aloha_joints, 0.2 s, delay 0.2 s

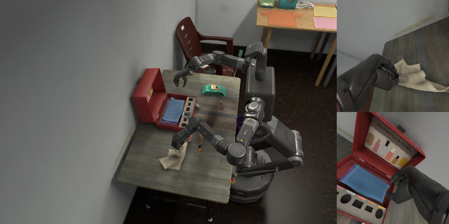R joints 85 32 -64 102 52 -90 62, 565 -94 953, 0 9 -100, 100 1 0, 29, tips 15 25 124, 21 69 125, 4 69 125, -12 69 122, -28 71 109. L joints 79 78 -73 119 51 -78 72, 473 395 875, 0 0 -100, -88 -47 0, 18, tips 16 -29 124, 22 -61 126, 4 -62 126, -13 -55 121, -28 -57 109. Torso joints 214. Base. Camera 224 1454 2257, 20 -68 -71, -97 -24 -4
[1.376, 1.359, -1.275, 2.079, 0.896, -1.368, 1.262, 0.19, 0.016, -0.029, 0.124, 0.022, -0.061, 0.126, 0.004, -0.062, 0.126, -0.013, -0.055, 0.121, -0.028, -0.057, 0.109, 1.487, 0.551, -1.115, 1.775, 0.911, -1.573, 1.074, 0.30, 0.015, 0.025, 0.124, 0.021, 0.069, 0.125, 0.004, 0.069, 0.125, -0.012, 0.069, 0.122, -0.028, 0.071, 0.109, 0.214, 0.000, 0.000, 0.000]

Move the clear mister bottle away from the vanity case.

[1.334, 1.534, -1.268, 2.215, 0.894, -1.380, 1.360, 0.03, 0.017, -0.041, 0.121, 0.021, -0.053, 0.124, 0.004, -0.057, 0.124, -0.013, -0.055, 0.121, -0.028, -0.057, 0.109, 1.487, 0.551, -1.115, 1.774, 0.911, -1.572, 1.073, 0.31, 0.014, 0.025, 0.124, 0.021, 0.069, 0.125, 0.004, 0.069, 0.125, -0.012, 0.069, 0.122, -0.028, 0.071, 0.109, 0.214, 0.000, 0.000, 0.000]
